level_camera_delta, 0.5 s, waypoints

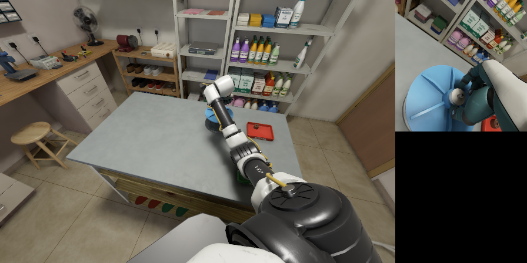R 138 493 656, 1 100 0, 30 0 95, 22, tips 15 21 124, 16 72 125, 6 44 73, -10 41 63, -21 39 58. Base. Head -33 45. Camera 1460, 1 73 69, 100 -1 0

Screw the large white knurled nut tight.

R499499500500472501499t500500500i499500500m500500500r500499502l500500502 B500500500
